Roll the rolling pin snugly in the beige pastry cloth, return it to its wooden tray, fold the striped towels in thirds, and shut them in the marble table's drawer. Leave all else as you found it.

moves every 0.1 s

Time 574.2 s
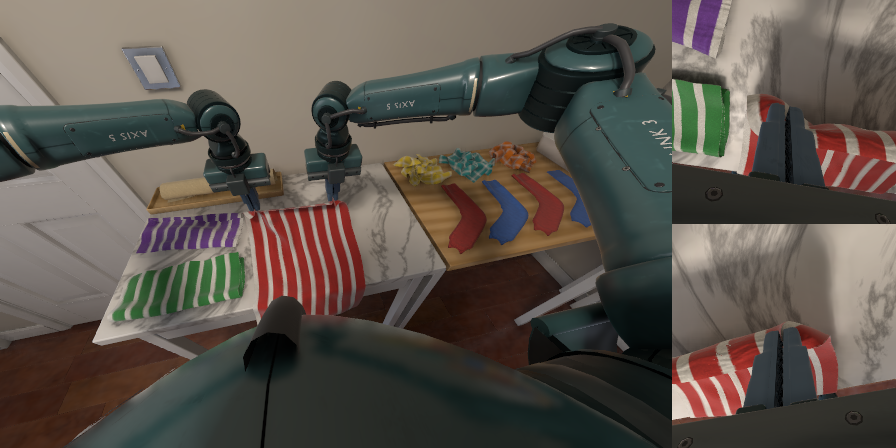C549 R498594357498600509598500520002e567523324 L451595347498600509598500519002e399528290 E489549

R497520519501500500500 L496519520501500501500
R496520519 L496520519
R496518518 L496519518
R498511512 L498512511
L499504504
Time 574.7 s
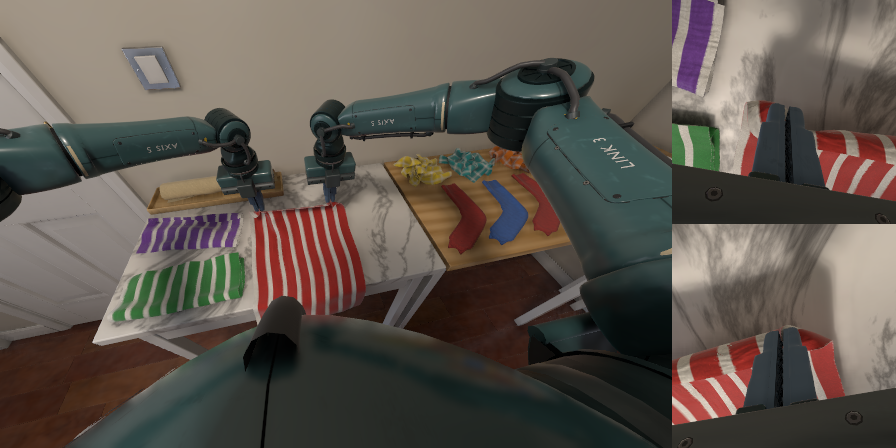C549 R496604365498599510598500520002e561530325 L449604356498599510598500519002e404534293 E489549

R500500500
hold
hold
hold
hold
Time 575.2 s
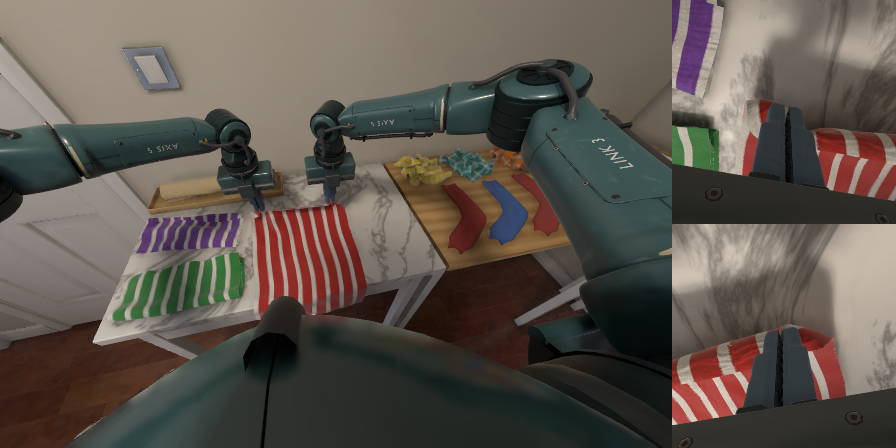C549 R496604366498599510598500520002e561530326 L449604356498599510598500519002e404534294 E489549

hold
hold
R499502505 L499502505
R498504510 L499504510
R498505513 L499505513
